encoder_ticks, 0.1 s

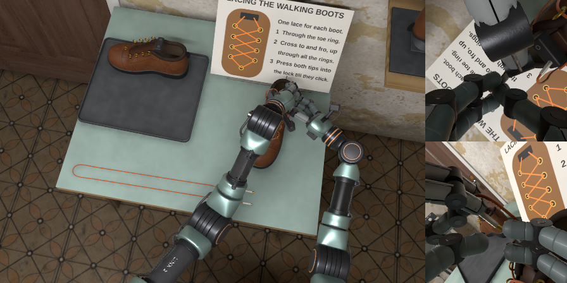R joints 61 -5 45 77 -60 59, 789 13 960, 47 88 -1, 66 -37 -65, 12, tips 0 -15 130, 12 14 131, -12 14 131. L joints 68 -21 63 -11 -78 -37, 796 28 999, 79 -15 -60, -34 70 -63, 0, tips 0 5 146, 12 -3 148, -12 -3 146. Torso joints 489. Base. Camera 147 57 2144, 35 11 -93, 31 -95 1
2739,1996,2560,2929,1367,2724,12,0,-15,130,12,14,131,-12,14,131,2821,1812,2765,1918,1160,1623,0,0,5,146,12,-3,148,-12,-3,146,489,0,0,2048

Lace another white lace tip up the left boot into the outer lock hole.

2741,1991,2550,2937,1381,2704,12,0,-16,130,12,13,130,-12,14,131,2820,1812,2765,1918,1160,1623,0,0,1,144,12,3,145,-12,-1,146,489,0,0,2048
